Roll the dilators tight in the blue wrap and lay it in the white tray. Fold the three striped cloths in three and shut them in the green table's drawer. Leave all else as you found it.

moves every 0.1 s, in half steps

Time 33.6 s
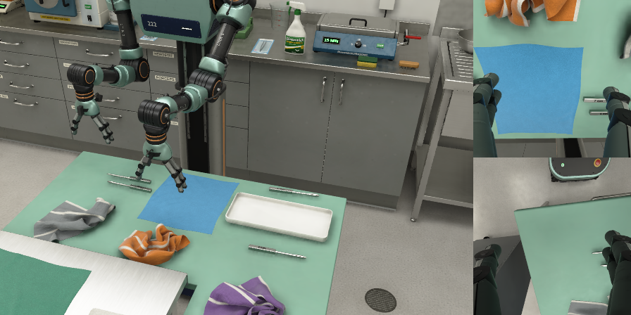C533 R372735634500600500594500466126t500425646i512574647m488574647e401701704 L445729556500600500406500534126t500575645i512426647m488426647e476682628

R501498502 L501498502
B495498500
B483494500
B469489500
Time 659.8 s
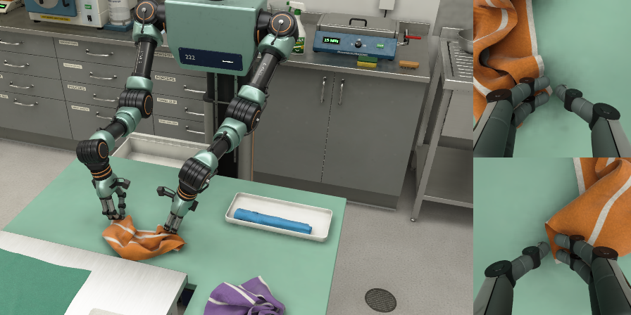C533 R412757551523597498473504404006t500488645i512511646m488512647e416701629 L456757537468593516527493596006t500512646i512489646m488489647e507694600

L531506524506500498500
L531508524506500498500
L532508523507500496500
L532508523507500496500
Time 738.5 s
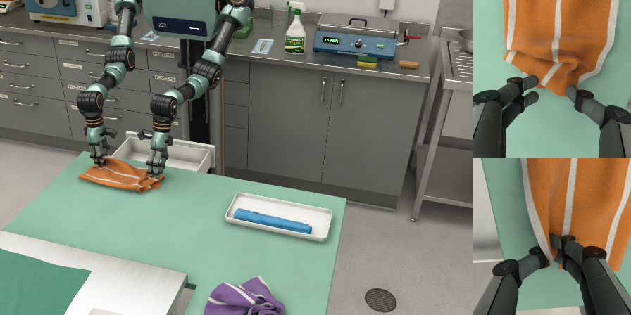C533 R382756623507599492473495404000t500496645i512501646m488503648e388692707 L435752601488595471526531591034t500526645i512475647m488475647e473700691

L500516500
L500506500
L501502502
hold
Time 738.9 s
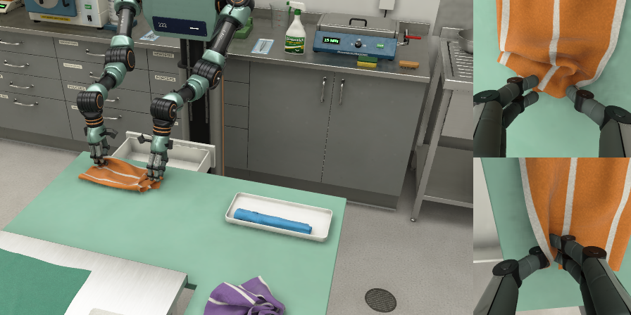C533 R382756623507599492473495404000t500496645i512501646m488503648e388692707 L435755601489595471526531592034t500526645i512475647m488475647e473700691

hold
L501498502
hold
L501500502
hold
hold
hold
L501500502
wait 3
L503500503
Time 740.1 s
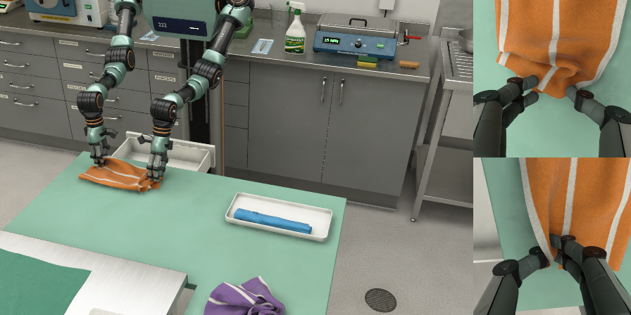C533 R382756623507599492473495404000t500496645i512501646m488503648e388692707 L435756601489595471526531592034t500526645i512475647m488475647e473700691

L506500506
L510500512t500501501
L515500514
L520504517
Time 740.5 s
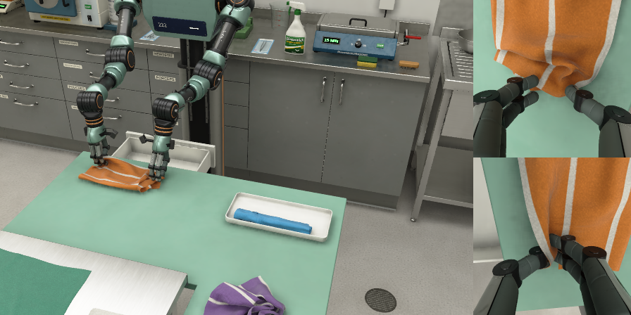C533 R382756623507599492473495404000t500496645i512501646m488503648e388692707 L436756602488595471526531591033t500525645i512475647m488475647e474702693

L523504518
L524506522502500499500t500503501
L524506522t500504501
L524508522t500505501
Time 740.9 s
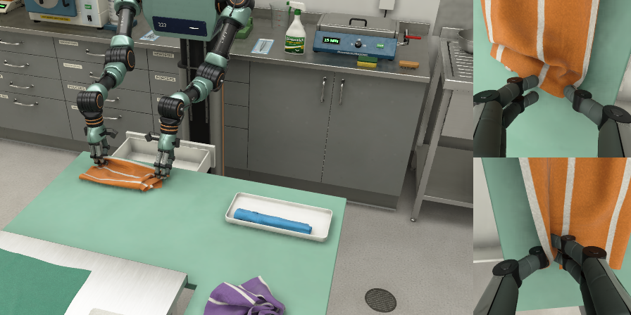C533 R382756623507599492473495404000t500496645i512501646m488503648e388692707 L441756606488595472526530592031t500523645i512475647m488475647e476705697

L526508521t500506501
L523508520502500499500t500507502
L520508517t500508502
L514508512t500509502
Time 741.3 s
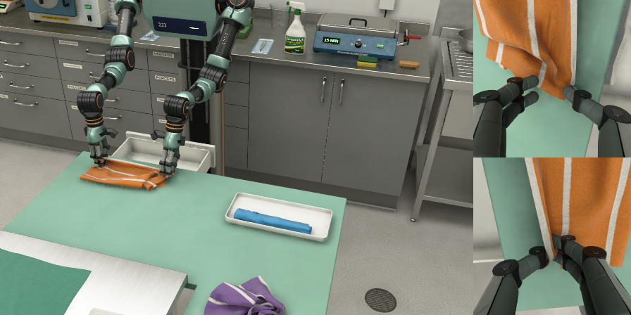C533 R382756623507599492473495404000t500496645i512501646m488503648e388692706 L444756609488595472526530592030t500522645i512475647m488475647e478708700

L511508509t500510502
L509508508
Lt500510502
Lt500510502
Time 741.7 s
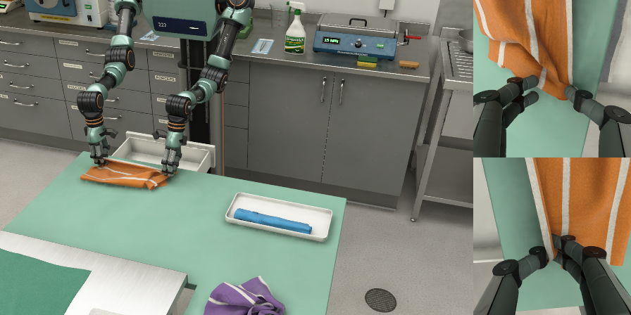C533 R382756623507599492473495404000t500496645i512501646m488503648e388692706 L446756610488595472526530592032t500524645i512475647m488475647e479709701

Lt500511502
hold
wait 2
L503510503501502497500t500510503
L501510504503504497500
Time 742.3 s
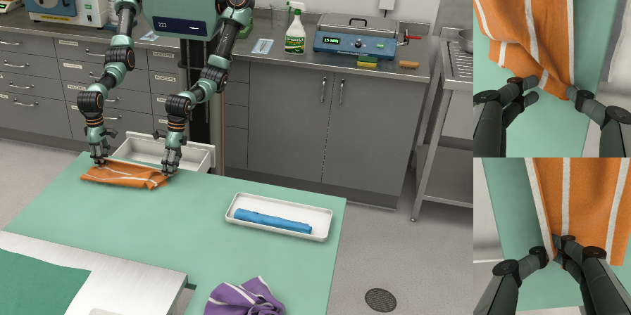C533 R382756623507599492473494404000t500496645i512501646m488503648e388692706 L446756610488596473527529592034t500526645i512475647m488475647e479709700

L501510504505508496500t500510503
L501512504507510496500
L499512504508512493500
L499512504510516493500t500510502
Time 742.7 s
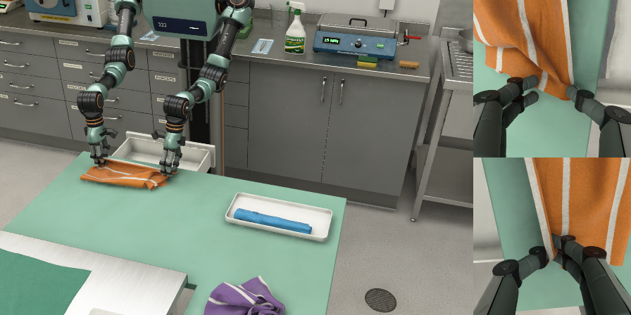C533 R382756623507599492473494404000t500496645i512501646m488503648e388692706 L445756610490597478534524591034t500526646i512475647m488475647e478707697

L499512504512516492500
L499514504512516492500
L499512504510516493500
L500512506510516493500
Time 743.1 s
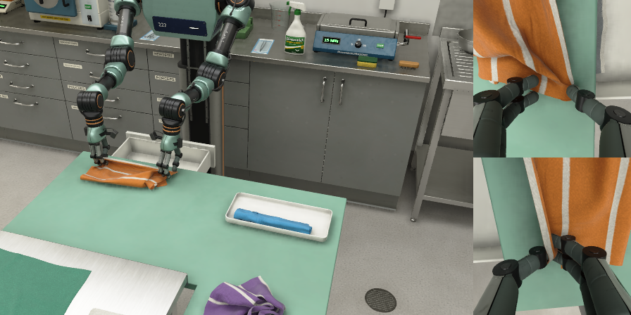C533 R382756623507599492473494404000t500496645i512501646m488503648e388692706 L444757610493599487546514588035t500527646i512475647m488475647e477702692

L500512506510516493500
L497512505510516493500
L497512505510516493500t500508502
L500512506508514493500
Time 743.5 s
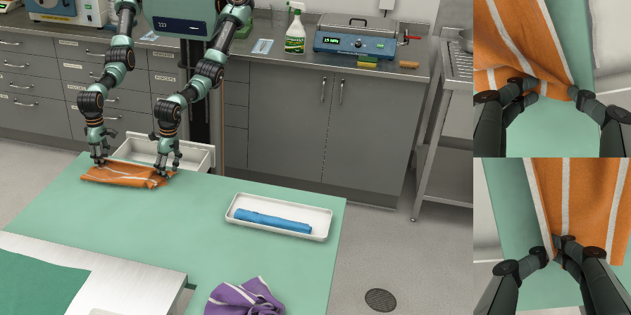C533 R382756623507599492473494404000t500496645i512501646m488503648e388692707 L443757610497600495556505583036t500528646i512475647m488475647e475697687

L502512506507510496500t500506502
L502510508505508496500
L502510508t500505501
L502510506502502499500
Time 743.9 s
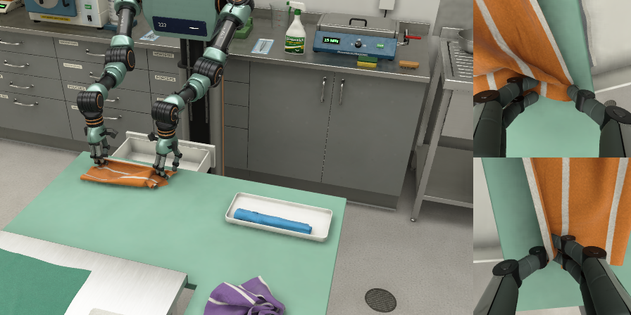C533 R382756623507599492473494404000t500496645i512501646m488503648e388692707 L443758610500600498560502580035t500527646i512475647m488475647e475695685

Lt500505501
Lt500504501
hold
Lt500503501
L504508505i500499500
Lt500503501
Lt500502501
hold
L504506505
Lt500502501
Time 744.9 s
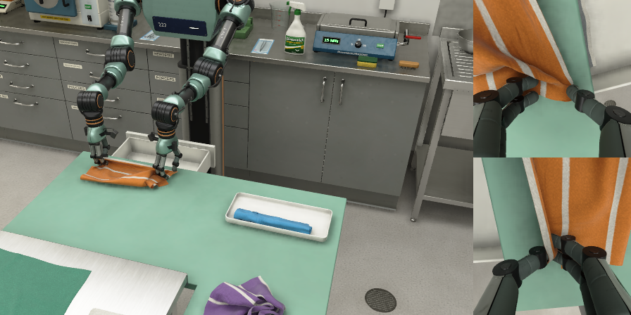C533 R382756623507599492473494404000t500496645i512501646m488503648e388692707 L443758610499600499560501580035t500527646i512475647m488475647e475694684

hold
hold
Lt500496500i500505500m500505500
Lt500495500
Lt500495500i500505500m500505500
